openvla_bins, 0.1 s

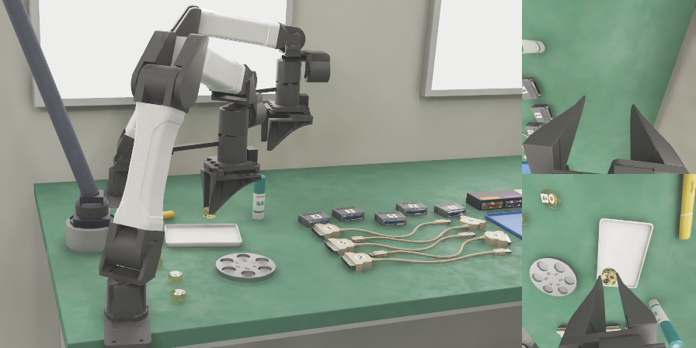R -101 63 1496, -5 96 29, -43 -28 86, 24. L 14 -77 1807, -4 95 30, -17 -30 94, 75. Camera 583, 5 -95 -29

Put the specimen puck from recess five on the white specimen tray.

125 132 133 126 125 128 47 128 128 128 128 128 128 255
